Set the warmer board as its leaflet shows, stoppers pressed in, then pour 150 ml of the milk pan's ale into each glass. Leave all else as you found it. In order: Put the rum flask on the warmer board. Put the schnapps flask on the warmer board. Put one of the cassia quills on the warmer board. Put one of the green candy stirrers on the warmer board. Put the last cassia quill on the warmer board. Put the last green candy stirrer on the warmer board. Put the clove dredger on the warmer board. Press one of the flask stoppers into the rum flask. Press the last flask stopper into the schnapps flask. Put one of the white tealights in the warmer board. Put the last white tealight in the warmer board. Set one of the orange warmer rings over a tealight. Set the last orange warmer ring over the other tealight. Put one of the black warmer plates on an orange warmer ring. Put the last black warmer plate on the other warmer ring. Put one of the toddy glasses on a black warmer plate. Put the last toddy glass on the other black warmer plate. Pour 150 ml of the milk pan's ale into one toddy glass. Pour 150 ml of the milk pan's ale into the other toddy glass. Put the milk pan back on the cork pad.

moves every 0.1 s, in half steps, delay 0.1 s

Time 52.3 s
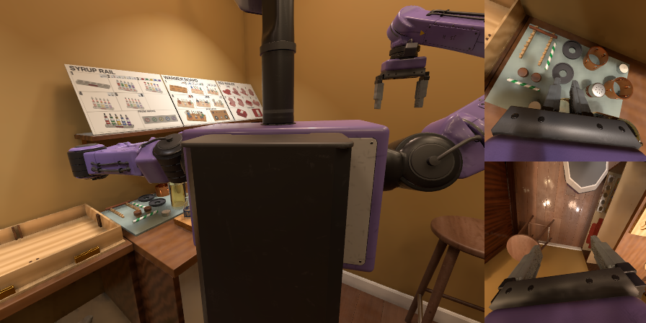C513 R613497415500600500404500527094e638482345 L404566482443578528544500590021e388524400

L390574492506516510500
L402582490506514510500
L417582488506512510500
L440570490505510509500
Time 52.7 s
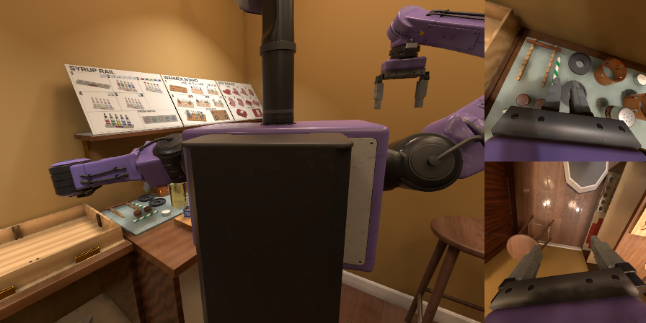C513 R613497415500600500404500527094e638482345 L386578481442573535552500586021e386532386

L462552492504506506500
L481530497
L492516498
hold
